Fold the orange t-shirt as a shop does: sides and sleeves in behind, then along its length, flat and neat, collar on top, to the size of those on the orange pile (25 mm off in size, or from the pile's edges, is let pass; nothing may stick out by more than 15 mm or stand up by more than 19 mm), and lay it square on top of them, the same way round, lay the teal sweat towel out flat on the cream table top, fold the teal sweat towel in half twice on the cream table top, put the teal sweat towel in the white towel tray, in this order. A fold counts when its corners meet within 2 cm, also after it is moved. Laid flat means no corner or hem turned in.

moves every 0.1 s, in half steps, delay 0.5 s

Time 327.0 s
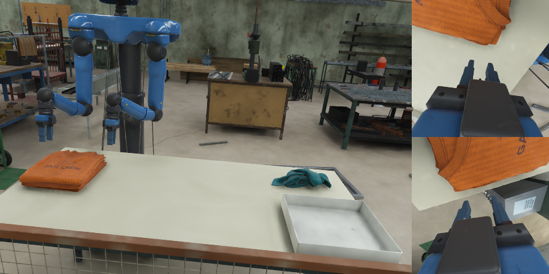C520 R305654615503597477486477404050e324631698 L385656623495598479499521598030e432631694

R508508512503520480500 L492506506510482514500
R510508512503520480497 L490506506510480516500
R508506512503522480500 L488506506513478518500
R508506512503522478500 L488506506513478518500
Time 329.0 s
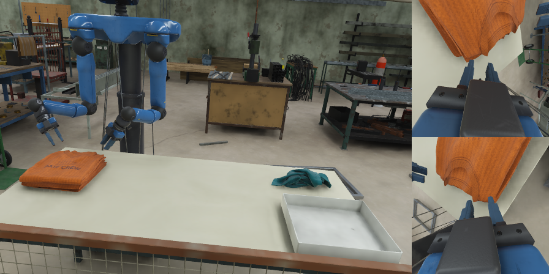C520 R314661628556578473422539451035e328631707 L374663629441581501436452560030e436631701

R508508508511520480500 L490506506514480516500
R508508508511520480500 L490506504514482516500
R508508506511518482500 L490508504514482516500
R508510504509518484497 L490508504514482514500
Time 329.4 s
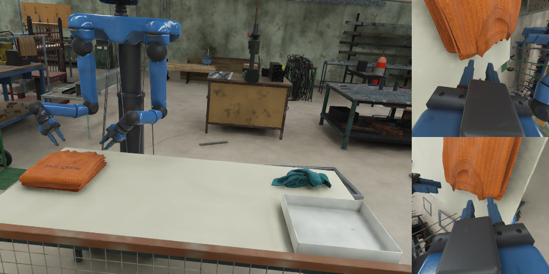C520 R316663632565569470424559472032e331631709 L372664631430571500434435538030e437631707

R508512504509516484500 L490508504512484512500
R510512502510514484496 L490510502510484512500
R510512500508514488500 L490512502508486510500
R508516500506512492500 L490516502508490508500
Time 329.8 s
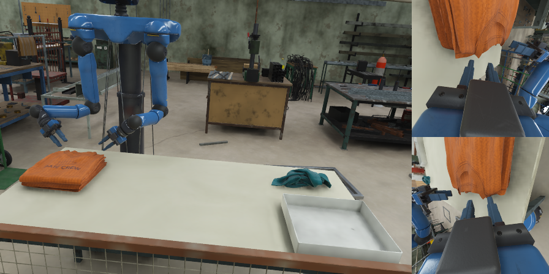C520 R318664634570562466431572489032e333631711 L369665632422562497439424521030e438630711

R512528500504506494500 L488526500
R514536500 L486534500
R508524500 L490524500
R502508500
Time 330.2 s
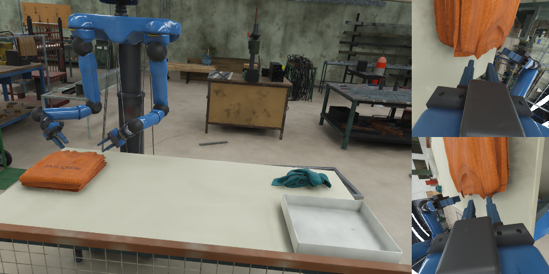C520 R320667634573556461439580502028e335631712 L367668633417556493444418507030e439630714

L500500500
hold
hold
hold
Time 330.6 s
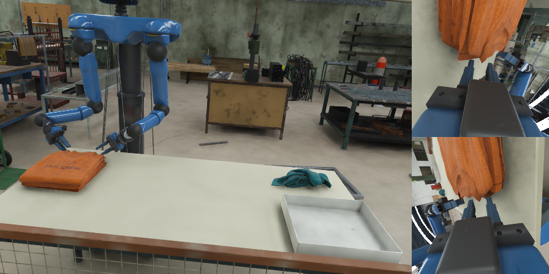C520 R322673634573555460442581505028e335631713 L365673633417554492445416504030e439630713

hold
hold
R506500500 L494500500
R512500500 L486502500
R510500500 L482502501
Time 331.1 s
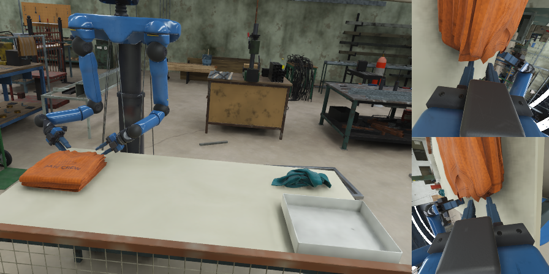C520 R322673634573555460442581505028e335631713 L365673633417555492445417504030e439630712

R506500500 L480502501
L488500500
hold
hold
hold
